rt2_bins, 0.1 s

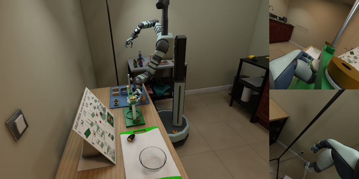R 466 -234 1153, 6 10 -99, 98 16 7, 40, tips 12 13 104, 20 66 105, 6 66 105, -8 34 55. L 274 708 976, 52 81 -28, 84 -55 -1, 33, tips 10 -7 104, 11 -69 105, 5 -38 53, -9 -36 47. Base. Camera 78 1620 1529, 17 -88 -45, -99 -16 -7

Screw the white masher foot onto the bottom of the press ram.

0 128 128 128 128 128 128 129 128 128 128 128 128 128 128 128 128 128 128 128 128 128 128 128 129 127 152 128 130 128 128 126 128 128 128 128 128 128 128 128 128 128
